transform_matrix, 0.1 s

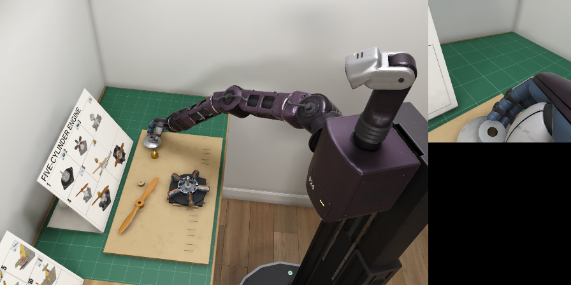R 471 -615 45, 51 9 -86, 18 -98 0, 21, tips 12 18 105, 20 52 105, 5 52 105, -8 34 48, -18 35 44. Base. Camera 549 476 1179, -20 -65 -73, -97 24 5
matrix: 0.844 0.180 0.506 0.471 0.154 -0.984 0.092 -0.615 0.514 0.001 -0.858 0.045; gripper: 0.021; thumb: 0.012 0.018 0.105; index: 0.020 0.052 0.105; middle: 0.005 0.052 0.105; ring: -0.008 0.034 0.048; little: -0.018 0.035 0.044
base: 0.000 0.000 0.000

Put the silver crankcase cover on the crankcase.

matrix: 0.844 0.179 0.506 0.471 0.154 -0.984 0.091 -0.615 0.514 0.001 -0.858 0.068; gripper: 0.006; thumb: 0.014 0.034 0.101; index: 0.019 0.043 0.103; middle: 0.005 0.045 0.102; little: -0.018 0.034 0.044
